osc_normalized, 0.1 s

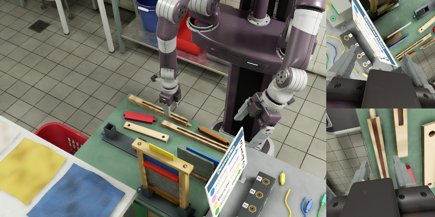R 291 -210 65, -1 0 -100, 100 0 -1, 52. L 478 184 378, 29 -34 -90, -67 -74 6, 94. Base. Camera 1184 375 1305, -53 -38 -76, -53 85 -5

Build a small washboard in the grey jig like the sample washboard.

[0.004, -0.005, -0.073, 0.000, 0.000, 0.000, -0.10, 0.000, 0.000, 0.000, 0.000, 0.000, 0.000, -1.00, 0.000, 0.000, 0.000]
